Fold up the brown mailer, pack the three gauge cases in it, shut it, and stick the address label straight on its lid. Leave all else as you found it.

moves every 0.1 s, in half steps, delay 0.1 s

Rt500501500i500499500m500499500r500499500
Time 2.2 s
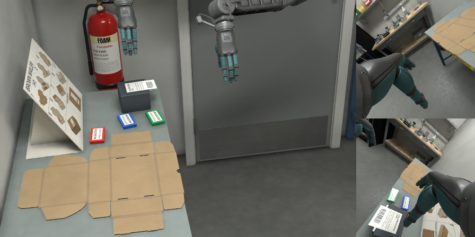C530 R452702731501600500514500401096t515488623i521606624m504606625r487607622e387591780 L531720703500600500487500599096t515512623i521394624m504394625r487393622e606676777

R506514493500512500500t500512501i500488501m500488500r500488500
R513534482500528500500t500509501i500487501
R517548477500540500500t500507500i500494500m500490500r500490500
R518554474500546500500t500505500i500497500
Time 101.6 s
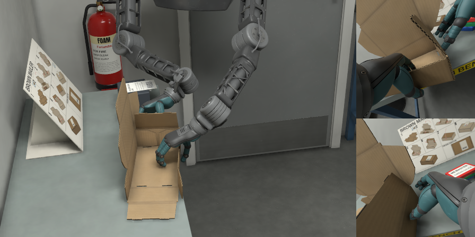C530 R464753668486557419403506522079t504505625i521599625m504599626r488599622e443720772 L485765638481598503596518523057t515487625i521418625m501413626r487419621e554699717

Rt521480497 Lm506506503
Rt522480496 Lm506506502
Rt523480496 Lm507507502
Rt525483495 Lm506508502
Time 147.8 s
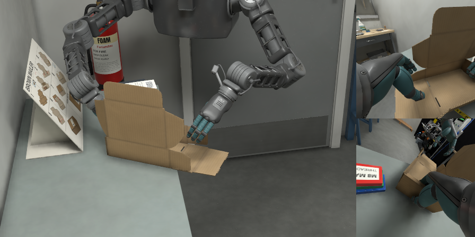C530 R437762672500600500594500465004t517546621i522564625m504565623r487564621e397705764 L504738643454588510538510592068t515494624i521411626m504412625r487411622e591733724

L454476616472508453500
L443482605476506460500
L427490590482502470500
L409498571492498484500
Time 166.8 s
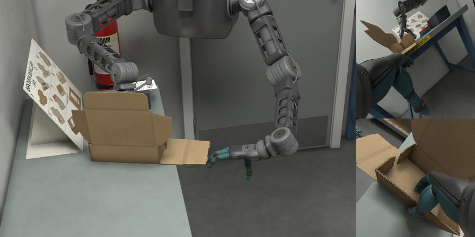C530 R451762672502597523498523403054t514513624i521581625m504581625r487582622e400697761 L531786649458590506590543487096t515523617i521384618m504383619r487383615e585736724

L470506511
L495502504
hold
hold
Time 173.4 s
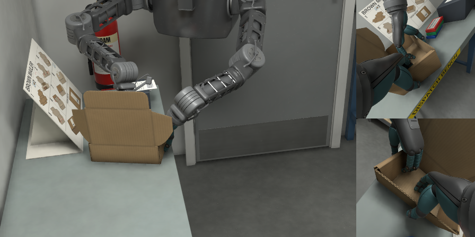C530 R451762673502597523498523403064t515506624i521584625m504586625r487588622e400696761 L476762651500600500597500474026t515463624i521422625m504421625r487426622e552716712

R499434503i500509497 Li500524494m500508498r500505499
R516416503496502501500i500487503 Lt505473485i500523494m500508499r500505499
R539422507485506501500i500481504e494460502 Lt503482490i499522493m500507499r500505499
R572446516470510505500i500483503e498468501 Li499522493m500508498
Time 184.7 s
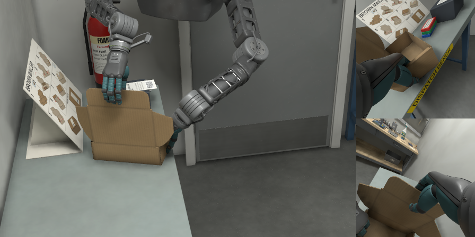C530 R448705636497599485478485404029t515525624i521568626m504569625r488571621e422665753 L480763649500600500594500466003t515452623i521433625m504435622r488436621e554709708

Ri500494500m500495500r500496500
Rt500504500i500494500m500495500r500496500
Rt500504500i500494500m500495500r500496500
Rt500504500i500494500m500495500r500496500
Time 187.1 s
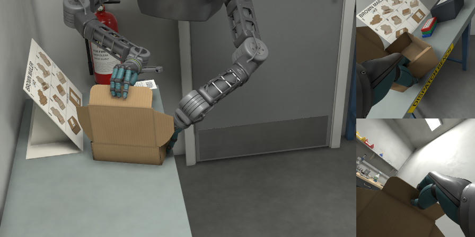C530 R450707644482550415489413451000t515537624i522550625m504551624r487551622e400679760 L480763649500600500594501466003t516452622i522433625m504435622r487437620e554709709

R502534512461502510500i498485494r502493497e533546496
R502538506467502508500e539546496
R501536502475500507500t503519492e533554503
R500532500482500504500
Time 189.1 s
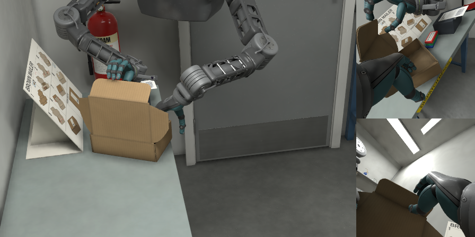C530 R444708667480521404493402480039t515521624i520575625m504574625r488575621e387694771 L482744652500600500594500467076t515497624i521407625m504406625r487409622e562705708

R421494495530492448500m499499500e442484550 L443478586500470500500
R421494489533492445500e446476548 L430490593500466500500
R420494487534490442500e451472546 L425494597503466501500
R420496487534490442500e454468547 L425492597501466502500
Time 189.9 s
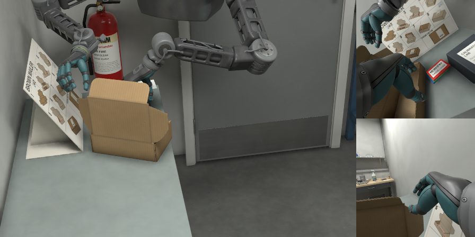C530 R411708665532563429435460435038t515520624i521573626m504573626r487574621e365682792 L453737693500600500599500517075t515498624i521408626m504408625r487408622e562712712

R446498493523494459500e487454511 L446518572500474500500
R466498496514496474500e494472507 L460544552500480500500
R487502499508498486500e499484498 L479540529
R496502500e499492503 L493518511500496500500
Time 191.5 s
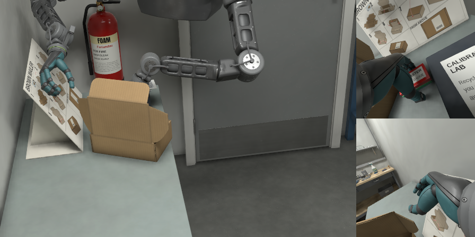C530 R401707664552561441431489429038t515520624i521573626m504573626r487574621e361673795 L441764708500600500594500534075t515498624i521408626m504408625r487408622e554725722

hold
hold
Lt500493500i500504499m500506500r500505500
Lt500487500i500510499m500512500r500511500
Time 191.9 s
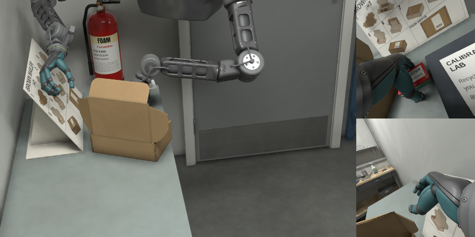C530 R401707664552561441431489429038t515520624i521573626m504573626r487574621e361673795 L441764707500600500594500534075t515498624i521409626m504408625r487408622e554725722

Lt500487500i500511500m500512500r500511500
Lt500489500i500513500m500512500r500512500
Lt500490500i500512500m500501500r500512500
Lt500501500i499500500m500499500r500504500
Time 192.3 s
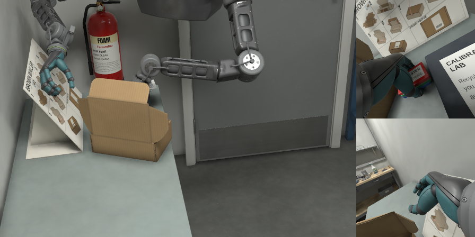C530 R401707664552561441431489429038t515520624i521573626m504573626r487574621e361673795 L441764707500600500594500535047t515485624i521423625m504422625r487423622e554725722

Lt501491499i500502500m500501500
Lt501481497i500506499m500505499
Lt501478495i500510498m500506498r500503499
Lt500480496m500504499
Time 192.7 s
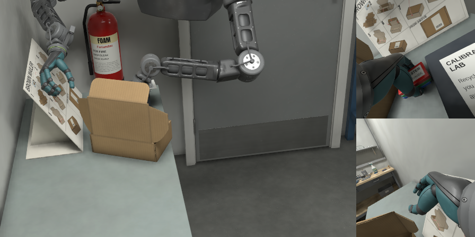C530 R401707664552561441431489429038t515520624i521573626m504573626r487574621e361673795 L441764707500600500594500534046t516483624i521423626m504422625r487423622e554725722

Lt500477495i499515498m500508499
Lr501504499
hold
L500498500
L500490500
L500478500
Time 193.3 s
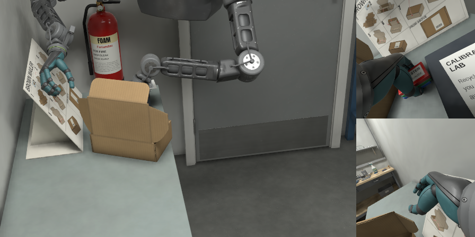C530 R401707664552561441431489429038t515520624i521573626m504573626r487574621e361673795 L441764708500600500594500535045t516483624i520423626m504423625r488424622e554725722

L499460498
L499444498
L499432498
L500428500
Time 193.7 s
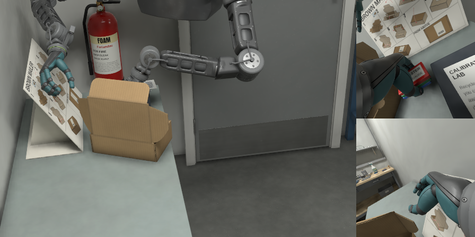C530 R401707664552561441431489429038t515520624i521573626m504573626r487574621e361673795 L441755708500600500594500535045t516483624i520423626m504423625r488424622e553723720

L500426500e488478473
L500430500
L500456500
Lt499477495i500514497r500503500
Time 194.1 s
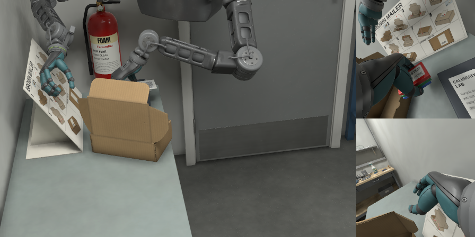C530 R401708664552561441431489429038t515520624i521573626m504573626r487574621e361673795 L441740707500600500594500535045t516483624i520423626m504423625r488424622e551719715

hold
hold
hold
L503498473500486500500
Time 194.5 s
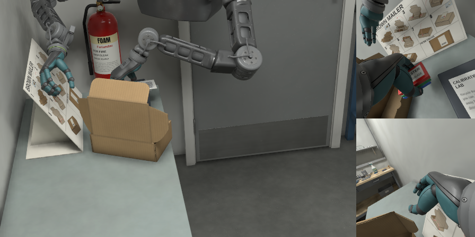C530 R401707664552561441431489429038t515520624i521573626m504573626r487574621e361673795 L441739708500600500594500535045t515483624i521424625m504423625r487423622e550719715

L509498450500470500500
L511498438500464500500
L511500438500464500500
L510500441500462500500
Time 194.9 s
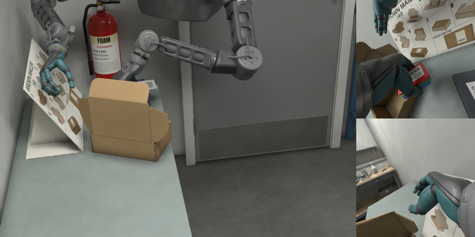C530 R401707664552561441431489429038t515520624i521573626m504573626r487574621e361673795 L443739699500600500586500551045t515483624i521424625m504423625r487423622e550719715

L512500440500462500500
L512498440500464500500
L512498440497464499500
L510500441497464499500
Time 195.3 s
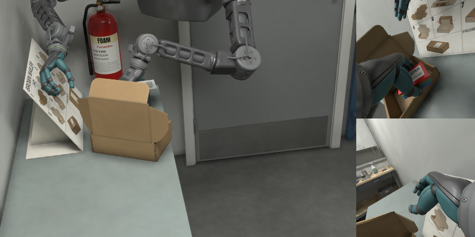C530 R401708664552561441431489429038t515520624i521573626m504573626r487574621e361673795 L446739684500600501566500575045t515483624i521424625m504423625r487423622e549718714

L510500441500464500500
L510500443500464500500
L509504445499466498500
L507516457498474501500
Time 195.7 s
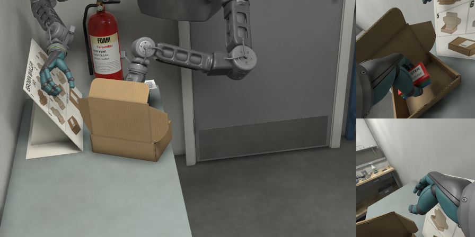C530 R401707664552561441431489429038t515520624i521573626m504573626r487574621e361673795 L448739671500600501543500590045t515483624i521424625m504423625r487423622e545718714

L506530470498482501500
L503546486499490498500
L500552496e504510509
L499554498e508510510
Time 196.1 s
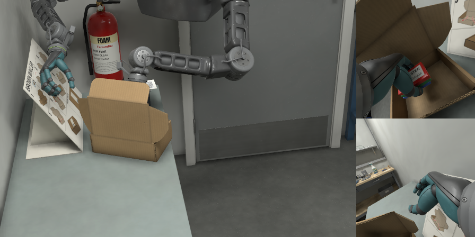C530 R401708664552561441431489429038t515520624i521573626m504573626r487574621e361673795 L449747666501600500533500595045t515483624i521424625m504423625r487423622e543719715

L501554497e508512510
L500548500
L500540500
L498534501
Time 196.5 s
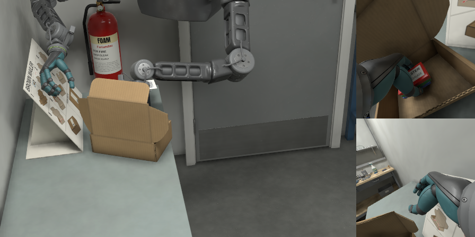C530 R401708664552561441431489429038t515520624i521573626m504573626r487574621e361673795 L449758665501600500533500595045t515483624i521424625m504423625r487423622e544721717

L500528500
L500516500
hold
hold
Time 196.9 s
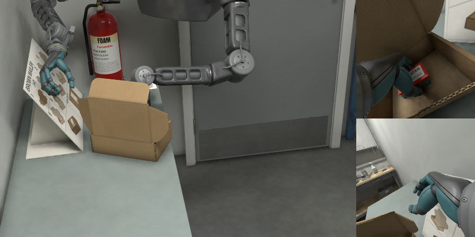C530 R401707664552561441431489429038t515520624i521573626m504573626r487574621e361673795 L449763665500600500533500594045t515483624i521424625m504423625r487424622e544723718

Lt500482497i500510499m500505499r500503499
L500498500t500494500i500503500m500502500r500501500
L500496500t500501500i500499500m500499500r500499500
L500492500t500503500i500497500m500497500r500496500
L500478500t500504500i500495500m500495500r500495500
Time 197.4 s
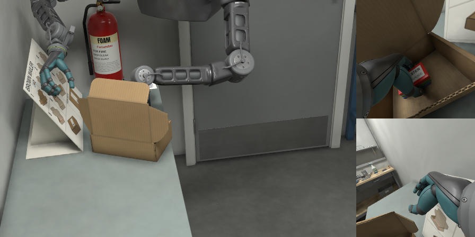C530 R401708664552561441431489429038t515520624i521573626m504573626r487574621e361673795 L449763666501600500533500594048t515485625i521422626m504422626r487423622e544723718

L500462500t500505500i500495500m500495500r500495500
L500444500t500503500i500497500m500497500
L501430502t500501500m500499500
L505420513e502478482
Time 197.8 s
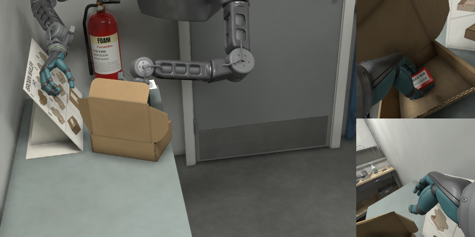C530 R401707664552561441431489429038t515520624i521573626m504573626r487574621e361673795 L449753666500600500533500595057t515490625i521417626m504417626r487417622e544721717

L511420530e507480485
L523442560t501499500e521496499
L533466582501498502500e534512511
L548478570502494512500e556518517
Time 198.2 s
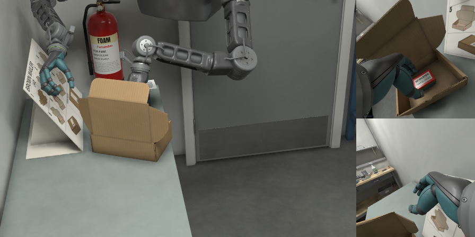C530 R401707664552561441431489429038t515520624i521573626m504573626r487574621e361673795 L453739675500600500533501595057t515489625i521417626m504417626r487417622e546718715

L562476534503492525500
L578468486502486540500
L588462450503480552500
L592462433503480559500
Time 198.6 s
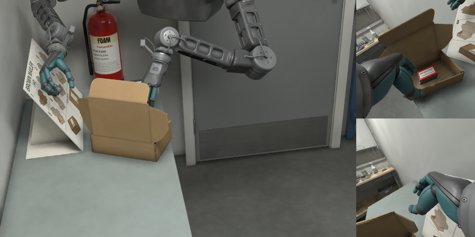C530 R401707664552561441431489429038t515520624i521573626m504573626r487574621e361673795 L464733681482598500526505596057t515489625i521417626m504417626r487417622e563721720

L591462429501480559500
L586462429503478559500e604478561
L579462427502480555500
L554462418500486539500
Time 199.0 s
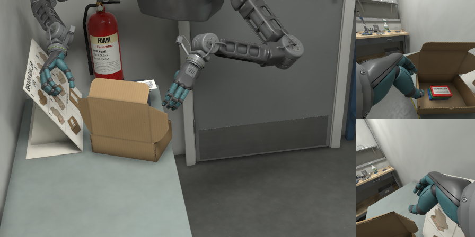C530 R401707664552561441431489429038t515520624i521573626m504573626r487574621e361673795 L482724666441581495507511599057t515489625i521417626m504417626r487417622e589718733

L527464407500492523500
L503460394
L492464398
L491478437
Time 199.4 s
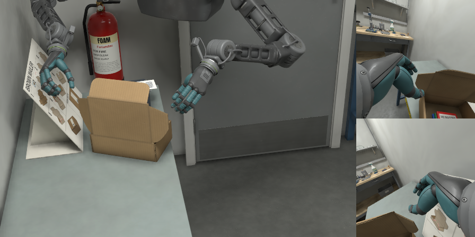C530 R401707664552561441431489429038t515520624i521573626m504573626r487574621e361673795 L489715646427567491498511599057t515489625i521417626m504417626r487417622e590716731

hold
L501504502500498500500
hold
hold
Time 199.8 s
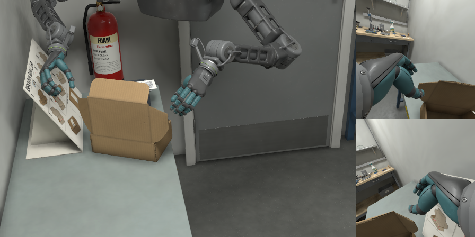C530 R401708664552561441431489429038t515520624i521573626m504573626r487574621e361673795 L488712638427567490497511599057t515489625i521417626m504417626r487417622e585715726

hold
hold
R521528511500508500500t500501500i500498499m500499499r500497500 L475522497t500489500i500511500m500512500r500512500
R542552521500516500500t501509499i500494499m501497499 L452542492
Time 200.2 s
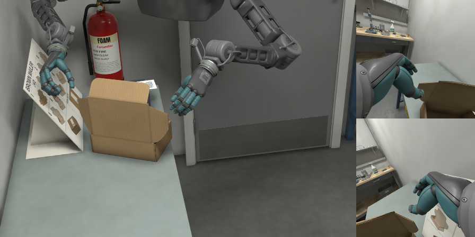C530 R401708664552561441431489429038t515520624i521573626m504573626r487574621e361673795 L488712638427567490497511599057t515489625i521417626m504417626r487417622e585715726

R548558518500516500500t500502500i500498500m500499500 L449546496t500498500i500503500m500501500r500506499
R541550506500512500500t500509499i500495500m500497500e517538483 L459538498t500493499i500504499m500502499r500503499
R534542489500508500500t500501500i500499500m500499500e521528475 L471526496t500497500i500503500m500503500
R526532477t501509498i500494499m500497499e523520470 L483514496t500494499i500505499m500504499
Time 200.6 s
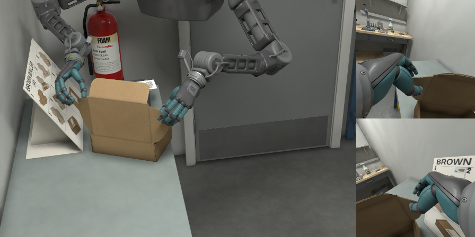C530 R410720667545562435423490437026t515528623i520568625m504570625r487571621e364683793 L478722636427567490497511599036t515478624i521427625m504426625r487428621e577720725

R514520482t500495501i501503500m500501500 L493506498t499500500i500501500m500502500
Rm500501501 L498502501
Ri500504501m500501501 Lt500501500
hold
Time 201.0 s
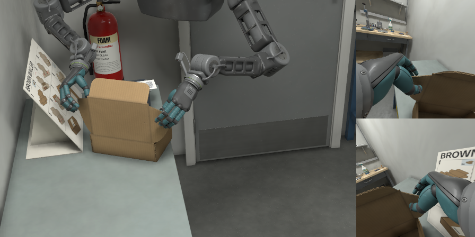C530 R413723664544562435423489438030t515525624i521570625m504571625r487571621e367686789 L476723636427567490497511599032t515477624i521430625m504429625r487429621e575721725

hold
hold
hold
R500498500
hold
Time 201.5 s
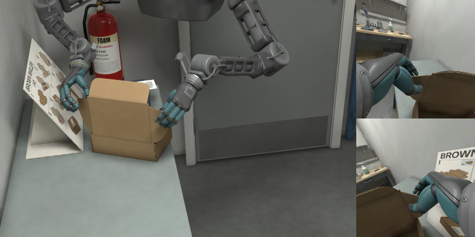C530 R413723664544562435423489437032t515524624i521570626m504570625r487571621e367686789 L476723636427567490497511599032t515477624i521430625m504430625r487429621e575721725

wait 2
Rt500505500i500494500m500495500r500496500 Lt500496500i500504500m500505500r500504500
hold
Ri500494500m500494500r500496500 Lt500496500i500505500m500505500r500504500
Rt500504500i500494500m500494500r500496500 Lt500497500i500505500m500505500r500504500
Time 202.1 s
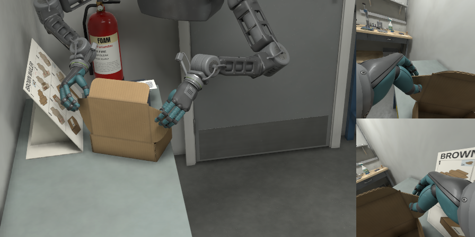C530 R413723664544562435423489437024t515527624i521566626m504566626r487568621e367686789 L476723636427567490497511599026t515474624i521433625m504433625r487432621e575721725

Ri500494500m500494500r500496500 Lt500497500i500505500m500505500r500504500
Rt500503501i500494500m500494500r500496500 Lt500497500i500505500m500505500r500504500
Rt499503501i500494500m500494500r500496500 Lt500497500i500505500m500505500r500504500
Rt499505500i500494500m500494500r500496500 Lt500496500i500505500m500505500r500504500
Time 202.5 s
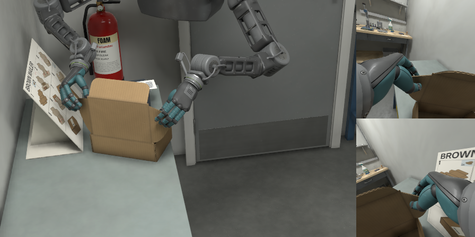C530 R413723664544562435423489437013t516531624i521559626m504559626r487563621e367686789 L476723636427567490497511599016t515470624i521439625m504439625r487437621e575721725

Rt500507499i500494499m500494499r500495500 Lt500496500i500505500m500505500r500504500
Rt500507499m500495499r500495500 Lt500496500i500505500m500505500r500504500
Rm500497500r500495500 Lt500496500i500505500m500505500r500504500
Rt501506498i500495498m500499499r500490500 Lt500499500i500501500m500501500r500509500
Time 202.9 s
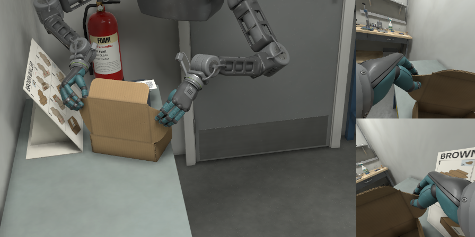C530 R413723664544562435423489437001t515537625i521552626m504552625r487557621e367686789 L476723636427567490497511599006t515466624i521445626m504446626r487442621e575721725

Rt501513495i499491497m500497498 Lt500492497i500504498m501501498
Rt502519492i499488495m501495497 Lt501484494i500507496m501503497r501503499
R500500500r501497499 Lt502480493i499508496m500504498r501505498
Rt502519493i499487495m501495498r501496498 Lt502482493
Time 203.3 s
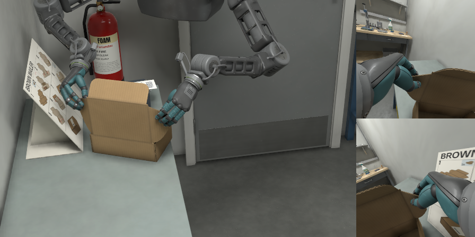C530 R413723664544562435423489437000t515538624i521552625m504551625r487549622e367686789 L476723636427567490497511599000t515464624i521450624m504448624r487447622e575721725

L500500500500500500500i499507497m500505498r501505498
Rr501497499 Lr501505498
L502500499
Lr501504498
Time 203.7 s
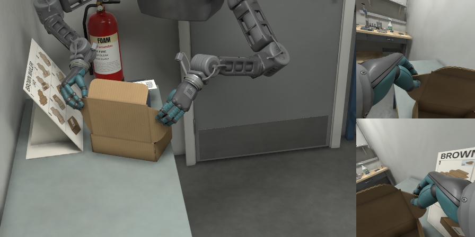C530 R413723663544562435423489437000t516538624i521551626m505550625r487548622e367686789 L476723636427567490498512599000t516463623i520450624m504449624r487447622e575721725

Lt501483494
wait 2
L501500502501496502500
R503500503499504498500 L500500511501486504500
R508500505500512496500 L498502524503474507500
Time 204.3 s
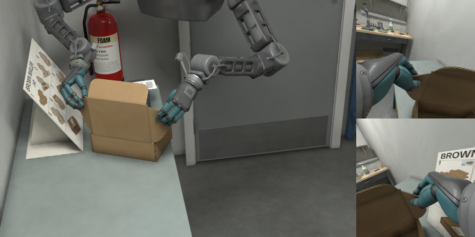C530 R413723663544562435422489438000t516538624i521551626m505550625r488548622e367686789 L476723636426567489495511599000t515463624i520450624m504449624r487448622e575721725

R514500508500516494500 L497502533504462511500
R516500509500518494500 L494502536503456514500
R520500507498522494500 L489502534502456512500
R523500504497528497500e524516474 L485502527502460510500e442540533
